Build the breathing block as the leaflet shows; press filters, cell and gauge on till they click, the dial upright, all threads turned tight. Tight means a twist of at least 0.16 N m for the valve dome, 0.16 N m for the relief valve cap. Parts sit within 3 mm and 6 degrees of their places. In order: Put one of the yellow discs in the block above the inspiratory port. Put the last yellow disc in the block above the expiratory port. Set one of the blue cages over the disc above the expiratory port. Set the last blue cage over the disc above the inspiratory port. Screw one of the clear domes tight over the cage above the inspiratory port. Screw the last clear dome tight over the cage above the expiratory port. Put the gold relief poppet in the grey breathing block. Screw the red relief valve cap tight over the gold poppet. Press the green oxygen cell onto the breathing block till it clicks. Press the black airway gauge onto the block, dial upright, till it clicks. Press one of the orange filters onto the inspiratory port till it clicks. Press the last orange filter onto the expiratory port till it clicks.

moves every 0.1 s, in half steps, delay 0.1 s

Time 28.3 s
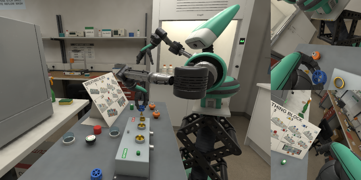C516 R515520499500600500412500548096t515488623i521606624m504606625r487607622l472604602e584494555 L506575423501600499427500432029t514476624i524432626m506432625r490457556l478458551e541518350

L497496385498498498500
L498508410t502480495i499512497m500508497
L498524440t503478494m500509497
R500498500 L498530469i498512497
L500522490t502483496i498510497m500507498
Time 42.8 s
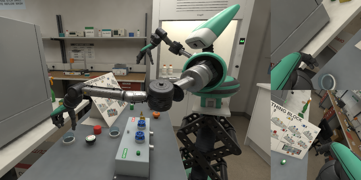C516 R515520499500600500412500548096t515488623i521606624m504606625r487607622l472604602e584494555 L416589392500600500595500468061t515491624i524415626m506415625r490460566l479461560e521541370

L500546500
L500536500t500497500i500502500m500503500
L502524500t500495500i500504500m500505500
L500516500t500495500
Lt500495500i500504500m500505500
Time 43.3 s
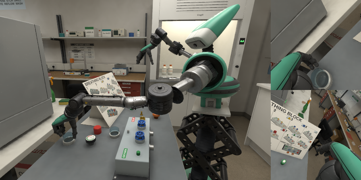C516 R515520499500600500412500548096t515488623i521606624m504606625r487607622l472604602e584494555 L416600392500600500595500468057t515489624i524417626m506417625r490460566l479461560e522544371

Lt500496500i500505500m500505500
Lt500496500i500505500m500505500
Lt500496500i500506500m500505500
Lt500501500i500506500m500505500
Lt500497500i500502500m500501500
